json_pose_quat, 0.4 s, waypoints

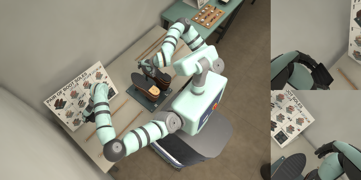R 391 66 320, 0 -1 -100, 100 2 0, 71, tips 12 -3 104, 18 81 105, 3 81 105. L 441 462 261, 0 0 -100, -1 -100 0, 46, tips 13 -10 104, 18 -69 105, 3 -70 105. Base. Camera 39 531 1158, 32 -35 -88, -74 -67 -1
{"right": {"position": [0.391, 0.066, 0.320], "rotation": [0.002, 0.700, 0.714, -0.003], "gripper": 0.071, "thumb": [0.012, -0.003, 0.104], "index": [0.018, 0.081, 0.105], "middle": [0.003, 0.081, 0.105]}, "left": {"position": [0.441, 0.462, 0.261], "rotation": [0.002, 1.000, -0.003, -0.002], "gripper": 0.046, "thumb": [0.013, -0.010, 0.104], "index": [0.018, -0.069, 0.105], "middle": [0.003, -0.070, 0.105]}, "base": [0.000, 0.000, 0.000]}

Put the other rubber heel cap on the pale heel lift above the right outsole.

{"right": {"position": [0.389, 0.061, 0.321], "rotation": [0.000, 0.700, 0.714, -0.001], "thumb": [0.013, -0.003, 0.104], "index": [0.018, 0.080, 0.105]}, "left": {"position": [0.440, 0.457, 0.264], "rotation": [0.000, 1.000, -0.003, -0.001], "gripper": 0.031, "thumb": [0.015, -0.022, 0.103], "index": [0.018, -0.063, 0.105], "middle": [0.003, -0.066, 0.105]}, "base": [-0.021, -0.061, 0.000]}
